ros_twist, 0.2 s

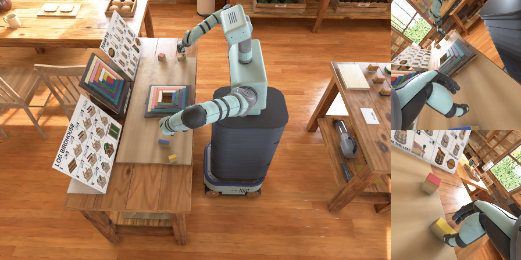R 400 -489 866, 0 0 -100, 58 -82 0, 34, tips 13 16 104, 17 63 106, 4 63 105. L 413 192 879, -1 0 -100, -20 98 0, 34, tips 13 -16 104, 18 -62 105, 4 -63 105. Base. Camera 256 1052 2048, 2 -60 -80, -100 -3 -1

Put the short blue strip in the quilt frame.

right_twist: {linear: {x: 0.001, y: 0.003, z: 0.001}, angular: {x: 0.00, y: 0.00, z: 0.00}}
right_gripper: {position: 0.034}
right_thumb: {thumb_x: 0.000, thumb_y: 0.000, thumb_z: 0.000}
right_index: {index_x: 0.000, index_y: 0.000, index_z: 0.000}
right_middle: {middle_x: 0.000, middle_y: 0.000, middle_z: 0.000}
left_twist: {linear: {x: 0.129, y: 0.149, z: -0.018}, angular: {x: -0.04, y: -0.03, z: -1.31}}
left_gripper: {position: 0.034}
left_thumb: {thumb_x: 0.000, thumb_y: 0.000, thumb_z: 0.000}
left_index: {index_x: 0.000, index_y: 0.000, index_z: 0.000}
left_middle: {middle_x: 0.000, middle_y: 0.000, middle_z: 0.000}
cmd_vel: {linear: {x: 0.000, y: 0.000}, angular: {z: 0.00}}
